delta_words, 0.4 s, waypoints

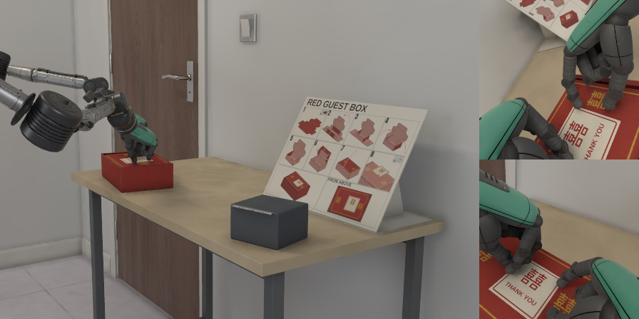R -283 316 1695, -23 91 35, 79 -4 62, 7, tips 19 47 122, 21 93 125, 7 45 63, -10 43 56, -21 41 51. L -300 311 1786, 7 100 -5, -98 7 16, 0, tips 10 -45 123, 21 -40 121, 8 -53 126, -10 -43 56, -22 -42 51. Base. Camera 1146, 0 18 98, 100 -1 0

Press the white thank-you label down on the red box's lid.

R left 1 down 8 away 1 tipaway 0 open 3t497495502i500500500m500500500r500500500l500499501 L left 16 down 6 away 30 ccw 1 open 1t506491495i502496501m498508496r499499498l500499498 B500500500
